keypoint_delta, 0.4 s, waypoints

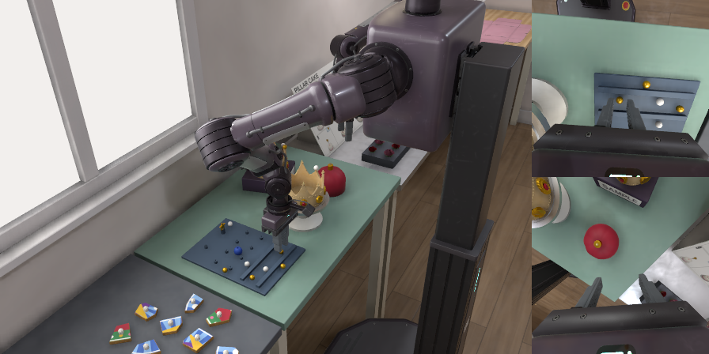R 219 784 1480, 0 100 0, -19 0 98, 66. L -4 922 1092, 0 100 -1, -57 0 -82, 22. Base. Camera 966, -3 54 84, 100 5 0

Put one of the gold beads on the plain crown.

R500500500500500500500500500 L499522501500501503499500503 B500500500
